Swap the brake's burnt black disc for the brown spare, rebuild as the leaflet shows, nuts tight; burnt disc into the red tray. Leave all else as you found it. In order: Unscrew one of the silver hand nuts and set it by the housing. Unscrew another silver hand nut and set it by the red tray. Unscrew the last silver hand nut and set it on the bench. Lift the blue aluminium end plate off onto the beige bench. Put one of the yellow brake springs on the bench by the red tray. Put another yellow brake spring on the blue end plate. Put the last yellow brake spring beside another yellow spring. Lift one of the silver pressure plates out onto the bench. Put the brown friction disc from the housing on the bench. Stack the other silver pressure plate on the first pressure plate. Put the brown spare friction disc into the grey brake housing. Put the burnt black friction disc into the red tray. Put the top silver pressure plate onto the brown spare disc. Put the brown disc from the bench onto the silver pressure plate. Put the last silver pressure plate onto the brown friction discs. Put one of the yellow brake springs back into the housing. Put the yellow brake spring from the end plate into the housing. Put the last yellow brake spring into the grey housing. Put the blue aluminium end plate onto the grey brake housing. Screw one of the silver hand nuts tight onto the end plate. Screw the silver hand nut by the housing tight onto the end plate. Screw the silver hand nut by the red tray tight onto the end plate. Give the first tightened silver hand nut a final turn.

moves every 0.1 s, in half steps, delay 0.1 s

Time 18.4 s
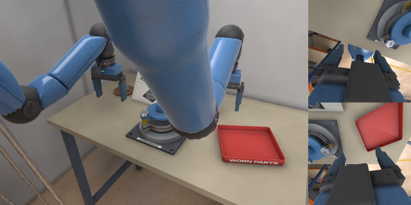C531 R549606410500600500593500464094e512565341 L452605431500600500593500464094e410571368

hold
B501502499
B505506495
B510512490
B515518485
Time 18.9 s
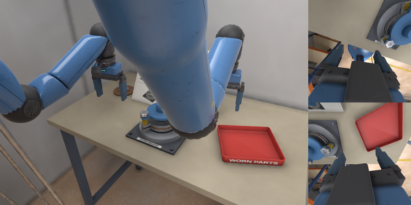C531 R549606410500600500593500463094e512565341 L452605432500600500593500463094e410571369

B520524481
B524528478
B527532474
B529535471
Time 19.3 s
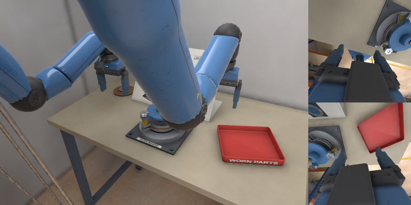C531 R549606416500600500590500457094e508565348 L454605444500600500590500457094e408571382

B531537469
B533538468
R500500500 B534539468
B533538468
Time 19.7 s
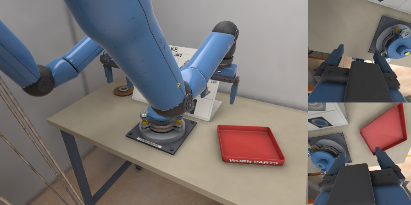C531 R549606423500600500586500449094e503565360 L457605461500600500586500449094e406571403

B532537469
B530535471
B527532474
B523528477
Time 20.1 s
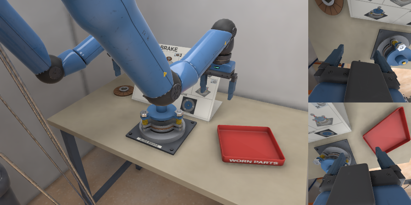C531 R550606431500600500581500441094e498565372 L463605478500600500581500441094e406571424

B520524480
B515518485
B510512490
B505507495
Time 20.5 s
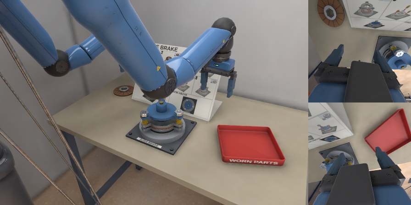C531 R551606436500600500577500437094e496565381 L466605487500600500577500437094e407571438

hold
L499496494
hold
hold
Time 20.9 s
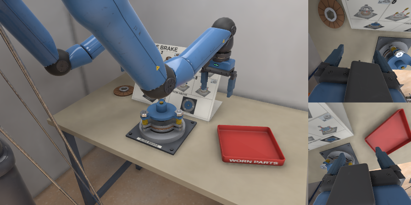C531 R552606436500600500577500436094e495565382 L467605487500600500577500436094e407571440

hold
hold
R480506494500520500460 L505502496500530500500
R455514486500542500460 L511502486500560500460
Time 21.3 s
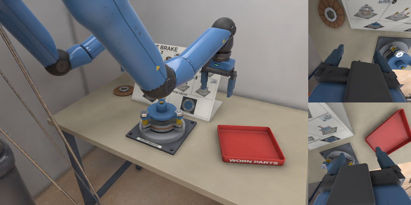C531 R551606436500600500576500435094e495565382 L467605487500600500575500434094e407571440

R422518474500558500460 L520500475500582500460
R394520466500566500500 L529500469500596500460
R378524461500570500464 L536502461500606500500
R383524464500570500500 L538502458500612500500
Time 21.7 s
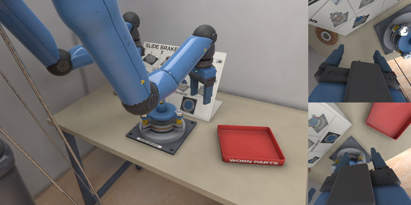C531 R532611430500600500539500408060e484572374 L472606481500600500518500402086e409571439

R411522472499560502500 L540502459500612500467
R443520481501548503500 L542502460498614499500
R474514493502528501500 L543502461498614499500
L543502458500614500500
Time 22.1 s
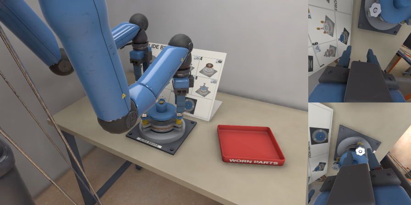C531 R515615424500600500498500400045e471577362 L481606472500600500437500422046e413570437

R500502500 L541504457500614500500
L540504459500614500500
L541506457499614497500
L540508459499612497500
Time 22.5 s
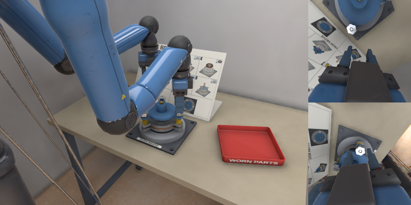C531 R515616425500600500497500400045e470577361 L491607463499600500400499499046e418568434

L538510462500608500500
L533512466500602500500
L525516475500588500500
L514520485500570500500
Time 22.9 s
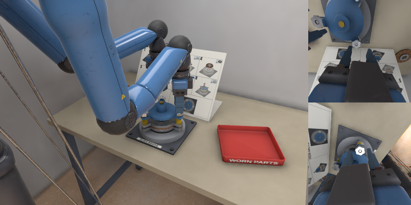C531 R515616424500600500497500400045e470577361 L498610455500600500429499571046e423566432

L505524492498540499500
L501526498
L499520502501502498500
hold
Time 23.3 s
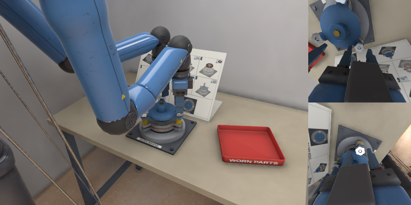C531 R515616425500600500497500400045e470577361 L500615454500600500450500586046e424565431

L501502498
L501500498
hold
hold
R501506498 L498506499
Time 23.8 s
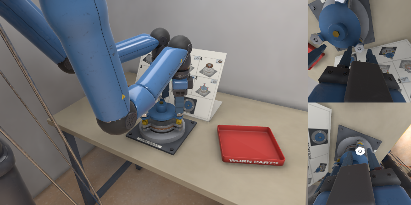C531 R515616424500600500497500400045e470577361 L500616454500600501450500586046e423566431

R502516497 L498514499
R500524496 L498522499
R500526500 L500526500
R500520500 L500520500
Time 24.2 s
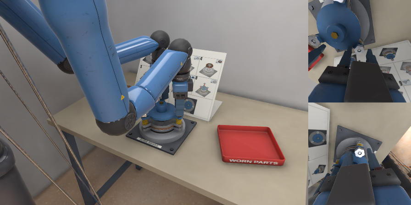C531 R515619424500600500497500400045e469577360 L499619453500600500450500586046e423566431

R500512500 L500512500
hold
hold
hold
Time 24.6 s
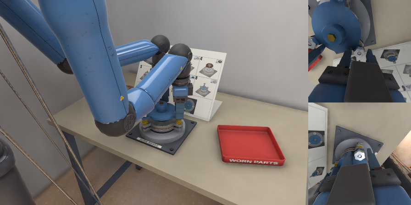C531 R515622424500600500497500400045e469578360 L500622454500600501450500586046e423566431

hold
R500500500500500500460 L500500500500500500460
R500500500500500500460 L500500500500500500460
R500500500500500500460 L500500500500500500460
R500498500500500500462 L500500500500500500463
hold
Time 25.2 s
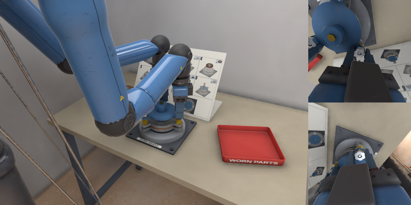C531 R515622424500600500497500400034e469578360 L500622453500600500450500586034e423566431

hold
R500498500500494500500 L500500500500492500500
R500498500500454500500 L500498500500454500500
R500498500500410500500 L498498499500412500500
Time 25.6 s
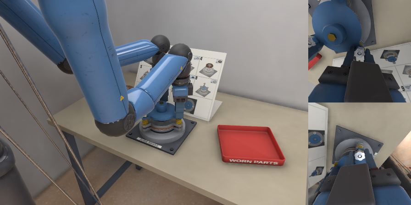C531 R515622424500600500503500400033e469578360 L500622453500600500444500583033e423566431

R498498499500392500500 L498498499500394500500
R498498499500390500500 L498498499500392500500
R498498499500390500500 L498498499500392500500
R498498499500392500500 L500498500500392500500
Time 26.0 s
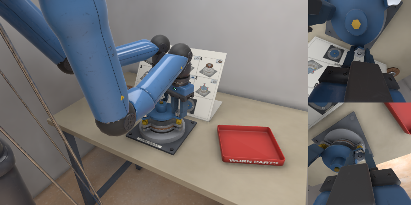C531 R515622424500600500574500432032e469577360 L500622454500600500402500519032e423566431

R499498497500392500500 L500498500500392500500
R499498497500392500500 L501498498500392500500
R499498497500390500500 L501498498500392500500
R501498498500390500500 L501498498500394500500
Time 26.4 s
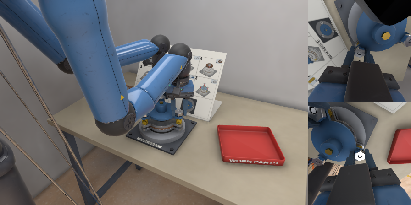C531 R515622424500600500600500509032e469577360 L499622453500600500419500441032e423566431

R501498498500392500500 L501498498500392500500
R501498498500392500500 L502498501500392500500
R501498498500390500500 L502498501500392500500
R501498498500390500500 L502498501500392500500
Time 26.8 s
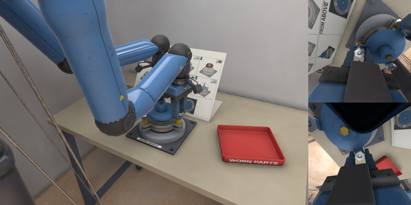C531 R515622424500600500569500573032e469577360 L499622453499600500478500403032e423566431

R501498498500392500500 L502498501500392500500
R501498498500392500500 L502498501500392500500
R503498499500392500500 L502498501501394498500
R503498499500398500500 L502498501501400498500
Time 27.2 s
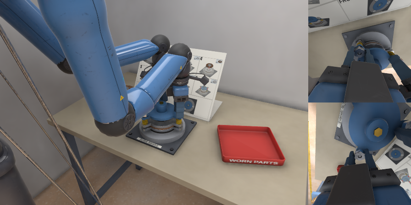C531 R515622424500600500482500598032e469577360 L499622453500600500564500424032e423566431

R503498499500438500500 L502500501500438500500
R503498499500478500500 L502500501500478500500
hold
hold
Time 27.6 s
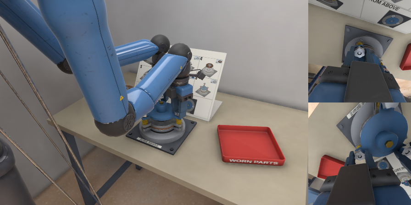C531 R515622424500600500446500584032e469577360 L499622453500600500588500453032e423566431

R502498501500502500513 L501500503500502500513
hold
hold
hold
hold
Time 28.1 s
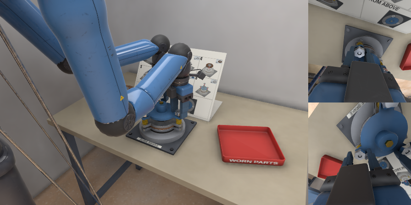C531 R515622424500600500447500584045e469577360 L500622453500600500588500453041e423566431

R500500500 L500500500
R498500499500508500500 L498498499500508500500
R498500499500550500500 L499498497500550500500
R500500500500594500500 L499500497500594500500
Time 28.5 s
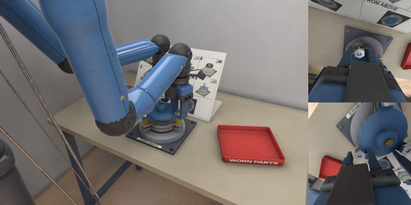C531 R515622424500600500453500588045e469577360 L500622454500600500584500446045e423566431

R500500500500614500500 L500500500501614498500
R500500500500618500500 L499500502500618500500
R500498500500616500500 L500500500500616500500
R500498500500616500500 L500500500500616500500
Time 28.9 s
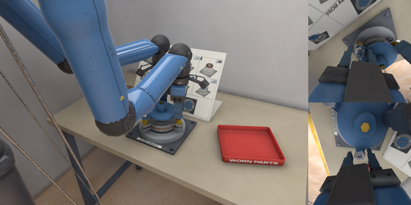C531 R515622424500600500536500593045e469577360 L500622453500600500515500401045e423566431

R500500500500618500500 L498500499500618500500
R498500499500618500500 L500498500500618500500
R498500499500618500500 L500498500500618500500
R500498500500618500500 L500500500500618500500
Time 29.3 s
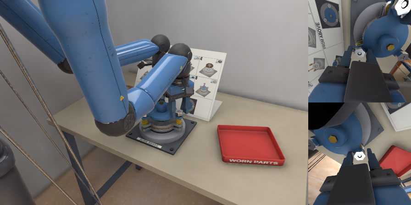C531 R515622424500600500595500530045e469577360 L500622453500600500432500427045e423566431

R500498500500618500500 L500500500500618500500
R500500500500616500500 L500500500501616498500
R500500500500618500500 L498500499501618498500
R500500500500618500500 L498500499500618500500
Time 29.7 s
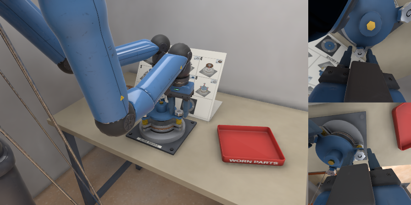C531 R515622424500600500583500444045e469577360 L500622453500600500400500507045e423566431

R500498500500616500500 L500498500500616500500
R500500500500610500460 L500498500500610500460
R500500500502582501460 L500500500500582500460
R498500499502546501460 L500500500500546500460
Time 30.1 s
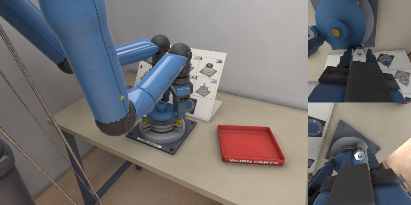C531 R515622424500600500514500401045e469577360 L500622453500600500439500579045e423566431

R498498499500520500500 L500498500500520500500
R500498500500506500463
L500500500500502500466
hold
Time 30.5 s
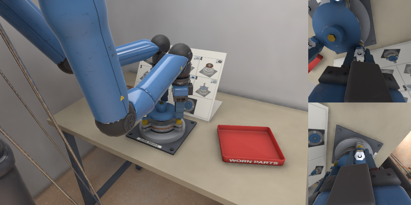C531 R515622424500600500499500400032e469578360 L500622453500600500451500587033e423566431

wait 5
R501496498
hold
hold
R500496500500454500500 L500500500500454500500
R500496500500408500500 L500498500500408500500
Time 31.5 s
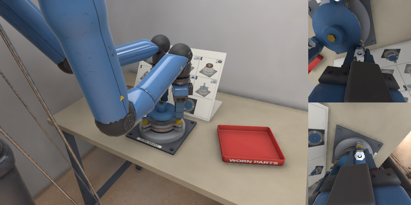C531 R515622424500600500504500400032e469578360 L500622453500600500448500585032e423566431

R501496498500394500500 L500498500500392500500
R501496498500394500500 L500498500500392500500
R501496498500392500500 L500498500500392500500
R501496498501392498500 L500498500500392500500
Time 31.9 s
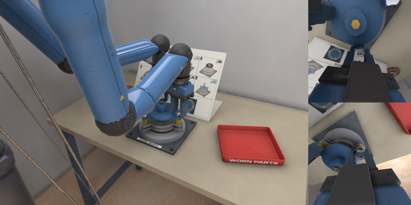C531 R515622424499600500575500434032e469577360 L500622453500600500402500520032e423566431

R501496498501392498500 L500498500500392500500
R501496498500392500500 L500498500500392500500
R501496498500392500500 L500498500500392500500
R501496498500392500500 L500498500500392500500
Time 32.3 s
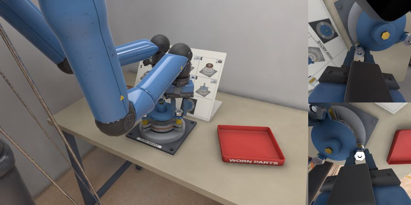C531 R515622424500600500599500510032e469577360 L499622453500600500419500442032e423566431

R501496498500392500500 L500498500500392500500
R501496498500392500500 L502498501500392500500
R501496498500392500500 L502498501500392500500
R501496498500392500500 L502498501500392500500
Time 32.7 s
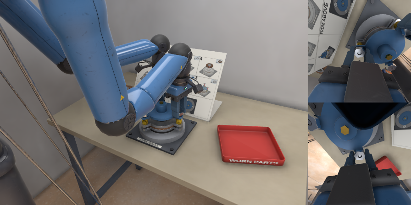C531 R515622424500600500560500580032e469577360 L499622453500600500487500401032e423566431

R501496498500392500500 L502498501500392500500
R501496498500392500500 L502498501500392500500
R501496498500392500500 L502498501500392500500
R501496498500400500513 L502498501500398500513
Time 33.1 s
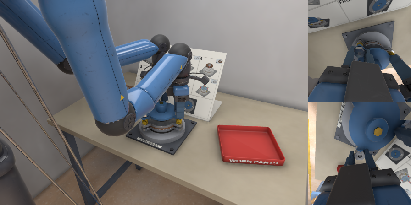C531 R515622424500600500482500598032e469577360 L499622453500600500564500423032e423566431

R501496498500438500500 L502500501500436500500
R501496498500478500500
hold
hold
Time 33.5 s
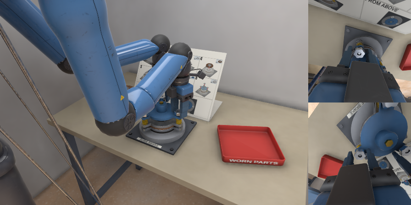C531 R515622424500600500446500584045e469577360 L500622453500600500588500453045e423566431

L498498499
R497500501500508500500 L498498499500508500500
R499500502500550500500 L500500500500550500500
R500500500500594500500 L500500500500594500500
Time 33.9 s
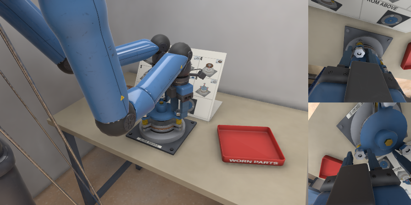C531 R515622424500600500453500588045e469577360 L500622453500600500584500446045e423566431

R500500500500614500500 L500498500500614500500
R498500499500618500500 L500500500500618500500
R498500499500618500500 L500500500500618500500
R500498500500616500500 L498498499500616500500
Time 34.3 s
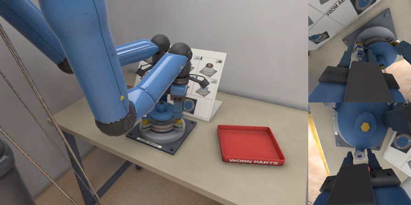C531 R515622424500600500536500593045e469577360 L500622453500600500515500401045e423566431

R500498500500618500500 L498498499500616500500
R500500500500618500500 L500500500500618500500
R500500500500618500500 L500500500500618500500
R500500500500618500500 L500500500500618500500
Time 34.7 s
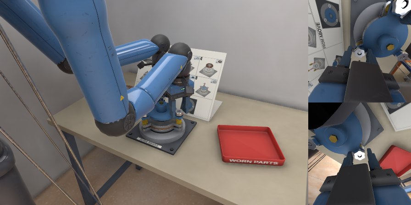C531 R515622424500600500595500530045e469577360 L500622453500600500432500427045e423566431

R500498500500616500500 L500500500500618500500
R500498500500618500500 L500498500500618500500
R500498500500618500500 L500498500501618498500
R498500499500612500460 L500500500501612498460
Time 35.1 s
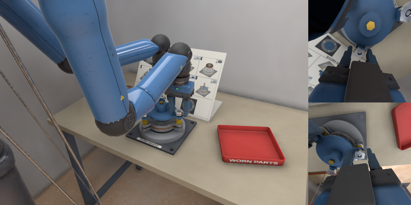C531 R515621424500600500583500444045e469577360 L500622453500600500400500508045e423566431

R498500499500590500460 L498500499500590500460
R500500500500564500460 L498498499500564500460
R500500500500534500500 L500498500500534500500
L500500500
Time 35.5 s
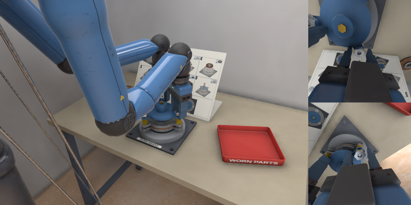C531 R515622424500600500537500407041e469577360 L500622453500600500422500563041e423566431

R500498500500502500466 L500500500500500500466
hold
L500500500500500500500
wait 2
R501498498500452500500 L500500500500454500500
R501498498500406500500 L500500500500406500500
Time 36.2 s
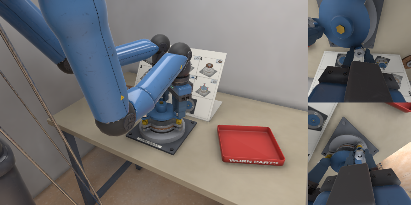C531 R515622424500600500534500406033e469577360 L500622453500600500423500564033e423566431

R501498498500392500500 L500500500500392500500
R500498500500392500500 L500500500500392500500
R501498498500390500500 L500500500500390500500
R501498498500390500500 L500500500500390500500
